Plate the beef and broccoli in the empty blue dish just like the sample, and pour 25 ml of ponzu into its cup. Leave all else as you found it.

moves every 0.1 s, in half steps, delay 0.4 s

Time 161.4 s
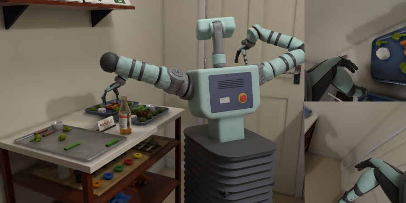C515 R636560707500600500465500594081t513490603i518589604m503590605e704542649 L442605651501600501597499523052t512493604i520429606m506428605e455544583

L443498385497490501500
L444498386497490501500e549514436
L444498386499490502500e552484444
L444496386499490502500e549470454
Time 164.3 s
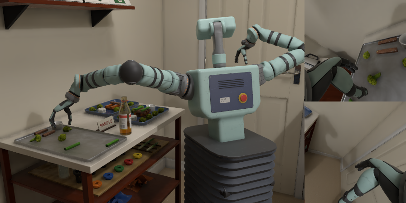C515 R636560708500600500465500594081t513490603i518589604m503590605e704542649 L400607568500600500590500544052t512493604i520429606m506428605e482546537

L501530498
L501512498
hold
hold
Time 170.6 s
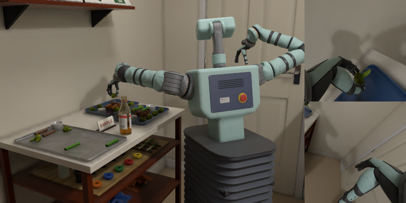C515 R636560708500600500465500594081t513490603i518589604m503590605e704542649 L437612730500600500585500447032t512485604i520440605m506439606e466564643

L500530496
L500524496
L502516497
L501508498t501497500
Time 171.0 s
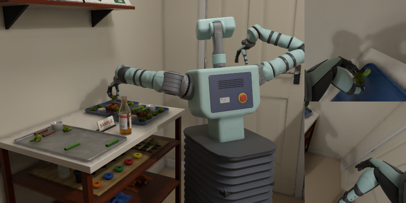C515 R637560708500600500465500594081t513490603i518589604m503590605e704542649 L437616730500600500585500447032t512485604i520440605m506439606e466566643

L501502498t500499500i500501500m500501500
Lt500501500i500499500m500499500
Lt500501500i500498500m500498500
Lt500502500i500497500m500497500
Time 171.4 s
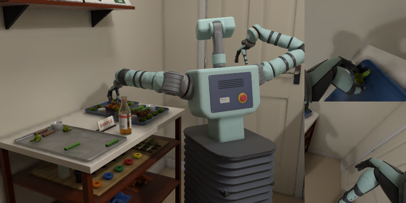C515 R636560708500600500465500594081t513490603i518589604m503590605e704542649 L437622730500600500585500447032t512485604i520440605m506439606e466569643

L499498497
Lt500502500i500498500m500498500
L502496497t500501500i500497500m500496500
L503496495i500497500m500495500
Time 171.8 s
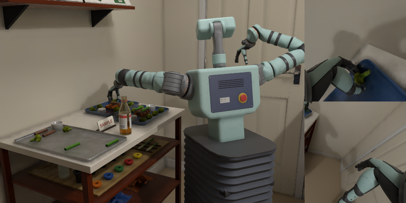C515 R637560708500600500465500594081t513490603i518589604m503590605e704542649 L437622730500600500585500447035t513486604i520439605m506437606e467569643

hold
Lm500497500
hold
hold
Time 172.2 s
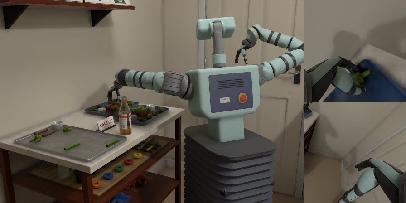C515 R637560708500600500465500594081t513490603i518589604m503590605e704542649 L437622730500600500585500447040t512488604i520435605m506435606e467569643

L499474497
L498448492
L490430469500498500500m500501500e484458475
L476424441500494500500t500503500i500497500m500499500
L462442412500488500500t500509500i500491500m500493500
L452468393500484500500t500514500i500486500m500488500
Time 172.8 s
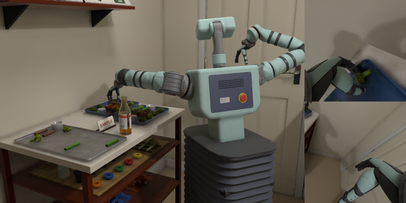C515 R636560708500600500465500594081t513490603i518589604m503590605e704542649 L437620730500600500585500447042t512488604i520434605m506432606e466568643

L447486386498480499500t500515500i500487500m499486500
L446496383498478499500i500490500
L447498381498476499500
L447498381498476499500
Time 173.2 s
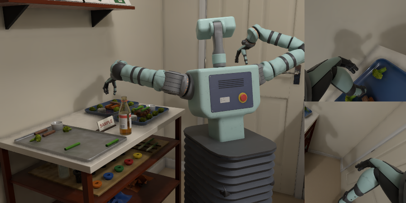C515 R637560708500600500465500594081t513490603i518589604m503590605e704542648 L432606718499600501587501451048t512491604i520430606m506429606e459559631

L447498381498476499500
L449498382498478499500
L448498384498478499500
L448498384500476500500
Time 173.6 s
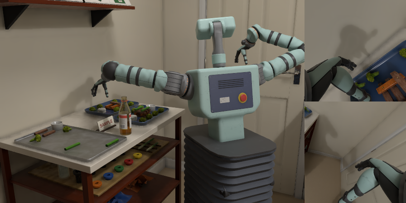C515 R636560708500600500465500594081t513490603i518589604m503590605e704542649 L420605693499600501594501466077t512506604i520415606m505416606e452555610

L450496385500478500500
L450496385498478499500
L450496385498478499500
L449496387500478500500
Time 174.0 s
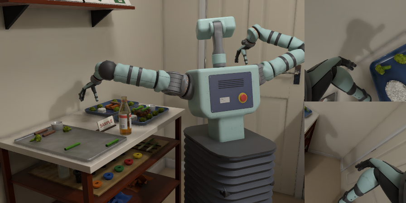C515 R636560707500600500465500594081t513490603i518589604m503590605e704542649 L408605667500600500599500483078t512506604i520415606m505416606e451552591

L449498387500478500500
L451498388500478500500
L456496395499484502500e513498468
L461496410499490502500
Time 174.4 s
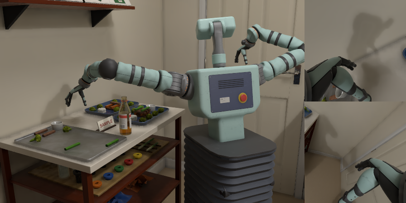C515 R636560708500600500465500594081t513490603i518589604m503590605e704542649 L396605642500600500600500500078t512506604i520415606m505416606e455548576

L471500433
L481506455
L492504477497498501500
hold
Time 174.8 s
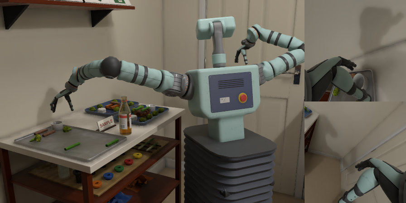C515 R636560707500600500465500594081t513490603i518589604m503590605e704542649 L385605617500600501599500515078t512506604i520415606m505416606e459546567

L502496501500500500500
hold
hold
hold
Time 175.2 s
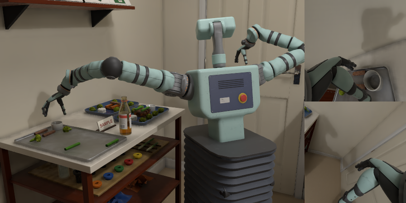C515 R636560707500600500465500594081t513490603i518589604m503590605e704542649 L380606607500600500598500518078t512506604i520415606m505416606e460545565

hold
L504496500
hold
hold
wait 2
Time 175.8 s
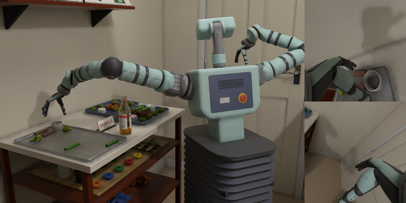C515 R636560707500600500465500594081t513490603i518589604m503590605e704542649 L380606607500600500598500518078t512506604i520415606m505416606e460545565

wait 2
L501514507
L499532513
L499548513
L500558509
L500548504
L502532501
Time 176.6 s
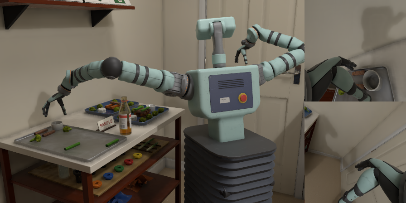C515 R636560707500600500465500594081t513490603i518589604m503590605e704542649 L380608608500600500598500518078t512506604i520415606m505416606e459546566

L503514499
hold
hold
Lt500497500i500501500m500502500
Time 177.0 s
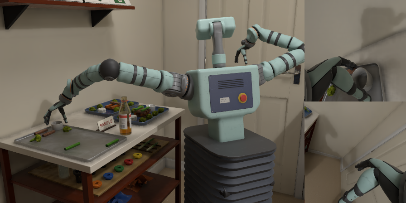C515 R636560708500600500465500594081t513490603i518589604m503590605e704542649 L380619610500600500598500518078t512506604i520415606m505416606e457548570

Lt500491500i500507500m500508500
Lt500488500i500510500m500511500
Lt500489500i500510500m500511500
Lt500491500i500509500m500510500
Lt500496500i500508500m500505500
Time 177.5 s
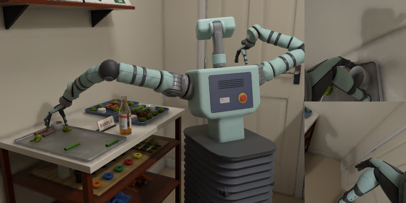C515 R636560707500600500465500594081t513490603i518589604m503590605e704542649 L380622611500600500598500518077t512505605i520416606m505416606e456548571

Lt500501500i500502500m500500499
Lt500496500i500497500m500501500
Lt500495500m500502500
Li500499500
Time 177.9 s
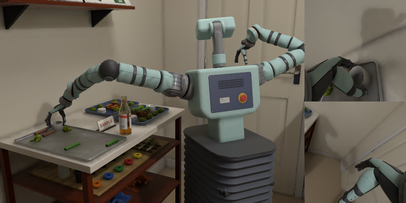C515 R636560708500600500465500594081t513490603i518589604m503590605e704542649 L380622611500600500598500518052t513493605i520428606m505428606e456548571

hold
Lm500503499
hold
L501492498
L501472498
L505448503
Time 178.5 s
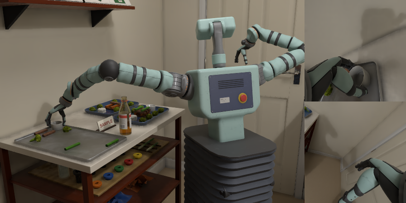C515 R636560708500600500465500594081t513490603i518589604m503590605e704542649 L380622611500600500598500518052t513492605i520427606m505428606e456548571

L520428525500502500500
L537422553500504500500
L554440580500510500500
L563466597500514500500
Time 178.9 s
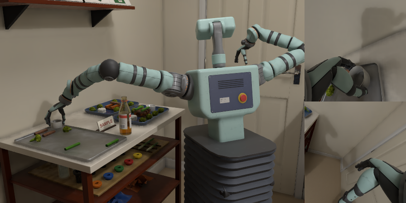C515 R636560708500600500465500594081t513490603i518589604m503590605e704542649 L380618611500600500598500518052t513492605i520427606m505428605e457548570

L566484603500516500500
L568492604500518500500
L570496604501518498500
L570498604501516498500
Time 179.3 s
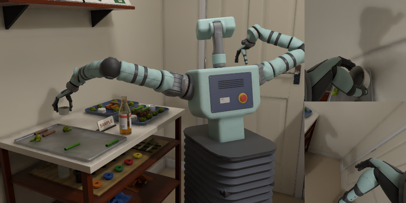C515 R636560707500600500465500594081t513490603i518589604m503590605e704542649 L389605624500600500599500512052t513492605i520427606m505428605e458546569

L569496603502518501500
L569496603503518499500e486510570
L569498603501516498500
L569496605500516500500
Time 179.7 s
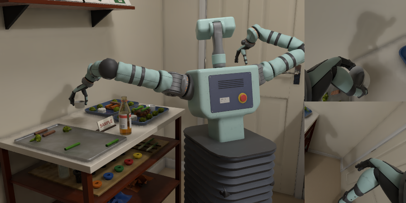C515 R636560708500600500465500594081t513490603i518589604m503590605e704542649 L404604648500600500600500499052t513492605i520427606m505428605e455548577

L569496605500518500500
L569496603502518501500
L569496603503518499500
L567496602501518498500
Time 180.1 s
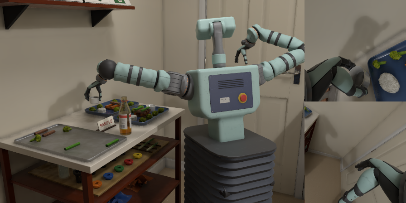C515 R636560708500600500465500594081t513490603i518589604m503590605e704542649 L419604671500600500599500486052t513492605i520427606m505428605e452551591

L567496602500516500500
L568496600502516501500e534506595
L561500591502512501500
L553506578502508501500
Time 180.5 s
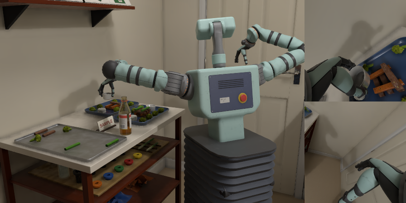C515 R636560708500600500465500594081t513490603i518589604m503590605e704542649 L434604695500600500596500473052t513492605i520427606m505428605e453554611

L534516549
L517524523
L503516506
hold
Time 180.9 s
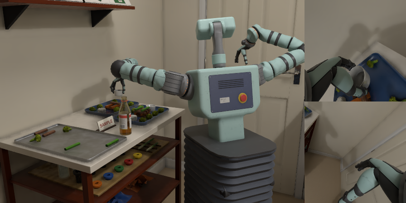C515 R636560708500600500465500594081t513490603i518589604m503590605e704542649 L449604717500600499593500463052t513492605i520427606m505428605e460556631

L500498496
hold
hold
hold
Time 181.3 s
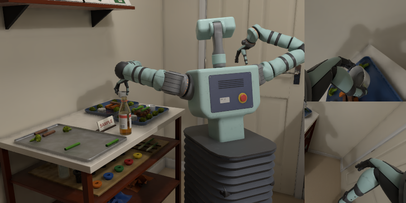C515 R636560708500600500465500594081t513490603i518589604m503590605e704542649 L452608723500600500593500462052t513492605i520427606m505428605e464559639

L499496497
hold
hold
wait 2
L499496497
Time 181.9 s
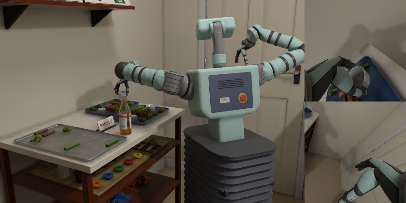C515 R636560708500600500465500594081t513490603i518589604m503590605e704542649 L452608722500600500593500462052t513492605i520427606m505428605e464559639

L497496496
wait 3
L501508498
L501518498
L499530497
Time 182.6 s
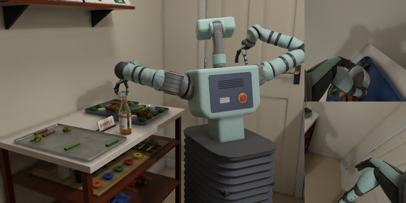C515 R636560708500600500465500594081t513490603i518589604m503590605e704542649 L452608722500600500593500462052t513492605i520427606m505428605e464559638

L499536497
L501534498
L499530497
L501520498
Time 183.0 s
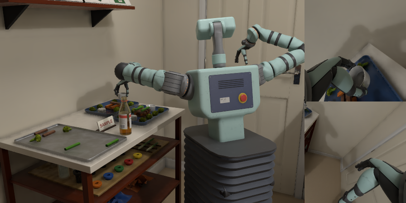C515 R637560708500600500465500594081t513490603i518589604m503590605e704542649 L452612722500600500593500462052t513492605i520427606m505428605e464560639

L502512497t500498500m500502500
L500504496t500499500m500501500
Lt500501500i500499500m500499500
Lt500501500i500498500m500499500
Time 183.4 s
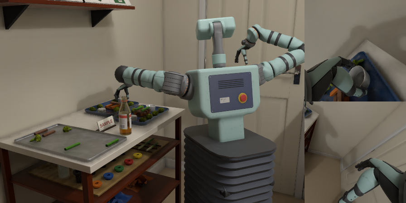C515 R636560708500600500465500594081t513490603i518589604m503590605e704542649 L452619722500600500593500462052t513492605i520427606m505428605e464564639

Lt500502500i500497500m500498500
Lt500503500i500497500m500497500
L501498498t500505500i500496500m500496500
Lt500505500m500495500
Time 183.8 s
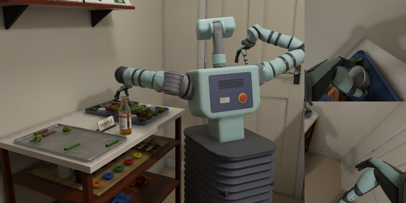C515 R637560708500600500465500594081t513490603i518589604m503590605e704542649 L452621722500600500593500462053t513493605i520427606m505427605e464565639

Li500499500
hold
Li500500499
hold
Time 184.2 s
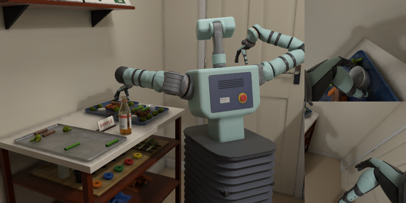C515 R637560708500600500465500594081t513490603i518589604m503590605e704542649 L452621722500600500593500462061t513497605i520423606m505424605e464565639

hold
Li500499500
hold
L499492497
L499470497
L498446492
L486432464501498498500
L472428432503494499500
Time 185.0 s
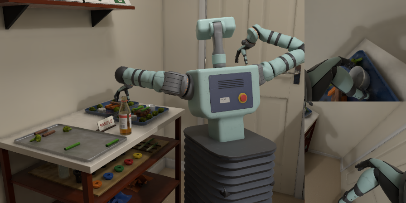C515 R637560708500600500465500594081t513490603i518589604m503590605e704542649 L452621722500600500593500462066t512500605i520421605m505421605e464565639

L461450402503488499500
L452476384504484497500t500499500i500503500m500503500
L447490377504480497500t500496500i500505500m500505500
L448496375504478497500i500505500
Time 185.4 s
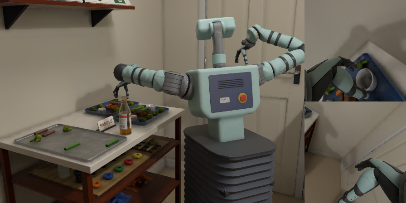C515 R637560708500600500465500594081t513490603i518589604m503590605e704542649 L450611719500600501593500463066t513500605i520421605m505421605e461560635

L450500376505480498500t500496500i500504500m500504500
L450500376505480498500t500501500i500501500m500501500
L448498375505478498500t500497500i500502500m500502500
L448498375505478498500t500499500i500501500
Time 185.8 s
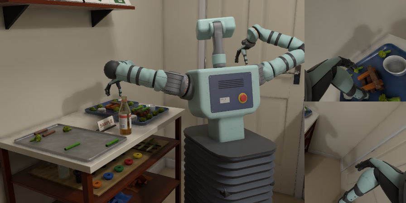C515 R636560707500600500465500594081t513490603i518589604m503590605e704542649 L440604696501600504596501474062t513498605i520424605m505424605e453554613

L450498376504480497500i500502500
L450498376505480498500t500497500i500502500m500503500
L451498379504478500500t500500499i499500500m500501500
L451496379504478500500t500499500i500499500m500499500e541486422
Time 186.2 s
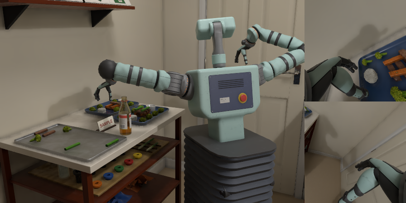C515 R636560708500600500465500594081t513490603i518589604m503590605e704542649 L429605669500600510599501489056t513496605i520427605m505427605e452550588

L451496379504480500500e543492428
L451498379504480500500e545490436
L451498379505480503500e544490446
L453498380505482503500e540494453
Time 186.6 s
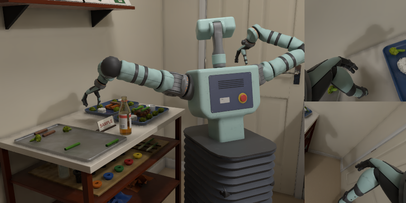C515 R636560707500600500465500594081t513490603i518589604m503590605e704542649 L418605642499599514600500505051t513493605i520429605m505429605e460544566

L457500389504486500500e534498464
L462504403502490501500e524502474
L475512434499494502500
L486518463
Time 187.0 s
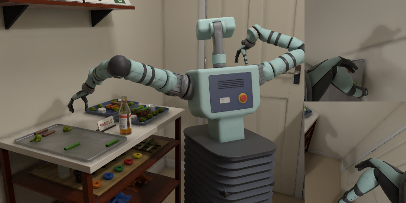C515 R636560707500600500465500594081t513490603i518589604m503590605e704542649 L406605615496598519598500520053t513493605i520428605m505428605e470542551

L494514483
hold
hold
hold
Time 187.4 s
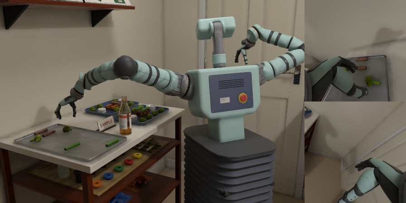C515 R636560707500600500465500594081t513490603i518589604m503590605e704542649 L398607595494598520596500528053t513493605i520428605m505428605e476542544

hold
hold
L502496501
hold
hold
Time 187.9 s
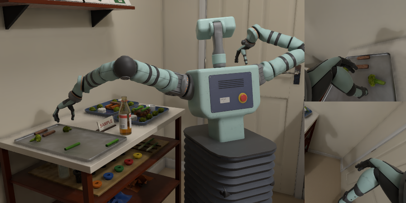C515 R636560708500600500465500594081t513490603i518589604m503590605e704542649 L397609593494598520596500528053t513493605i520428605m505428605e476543544

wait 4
L499510511
L495526525
L493544528
L495556522501498498500
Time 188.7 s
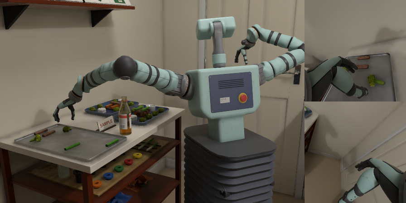C515 R636560708500600500465500594081t513490603i518589604m503590605e704542649 L397609593494598520596500528053t513493605i520428605m505428605e475542545

L498548512
L501530503502500501500e488510509
L502512497
hold
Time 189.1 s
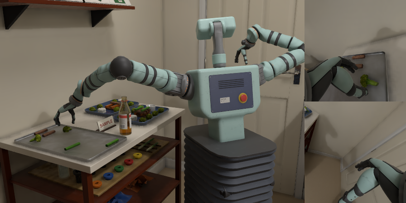C515 R636560708500600500465500594081t513490603i518589604m503590605e704542649 L395617598494598520596500529053t513493605i520428605m505428605e471543549

L503496499
Lt500498500i500503500m500503500
Lt500493500i500509500m500508500
Lt500489500i500512500m500512500
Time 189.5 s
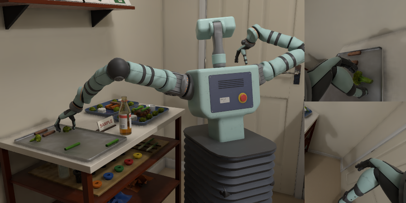C515 R636560707500600500465500594081t513490603i518589604m503590605e704542649 L395623599494598521596499529053t513493605i520428605m505428605e468545552

Lt500489500i500512500m500512500
Lt500490500m500511500
Lt500500499i500501500m500501500
Lt500496499i499502499m500500499
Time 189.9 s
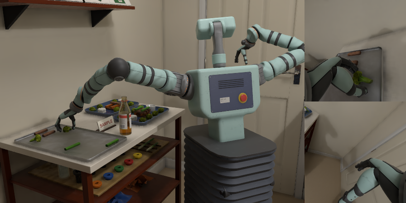C515 R636560708500600500465500594081t513490603i518589604m503590605e704542649 L395623599494598521596499529043t513489605i520434605m505433605e468545552

hold
Lt500493499i499504499m500503499
Lt501494499
hold
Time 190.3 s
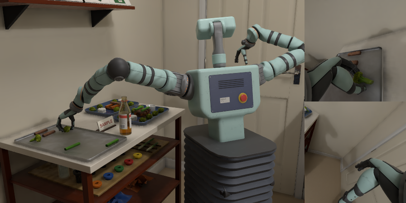C515 R636560707500600500465500594081t513490603i518589604m503590605e704542649 L395623599494598521596500529033t513486605i521439606m505440606e468545552

hold
L501472498
L503446504
L509426528
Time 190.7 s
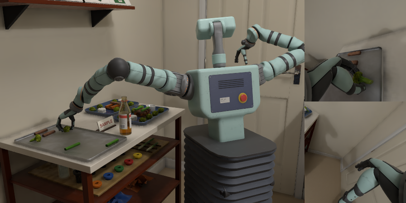C515 R636560708500600500465500594081t513490603i518589604m503590605e704542649 L395623599494598521596499529032t513484604i520440605m505440605e468545552

L518418558
L527436591500502500500e482500524
L532462612e464510544
L532482619500502500500
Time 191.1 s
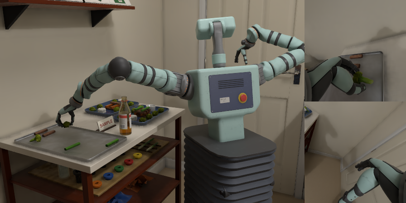C515 R636560707500600500465500594081t513490603i518589604m503590605e704542649 L395616601494598521596500529032t513484604i520440605m505440605e469544550

L533490621
L536494621500502500500t499495500
L536496621500504500500
L533498621
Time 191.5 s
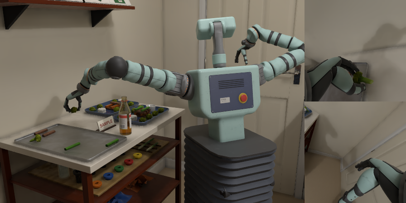C515 R636560708500600500465500594081t513490603i518589604m503590605e704542649 L401604622494598520596500528032t513484604i520440605m505440605e466544555

L533496621502502501500
L536496621502502501500
L536496621502504501500e490516609
L534496620e500512615
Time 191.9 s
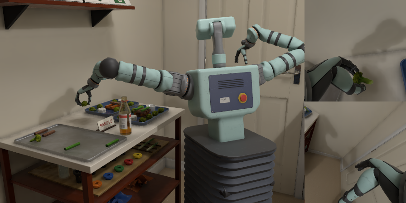C515 R636560708500600500465500594081t513490603i518589604m503590605e704542649 L409604649495598520596500526032t512485605i520440605m505440605e456547573

L534494620
L534496620502502501500
L535498618502504501500
L532504607
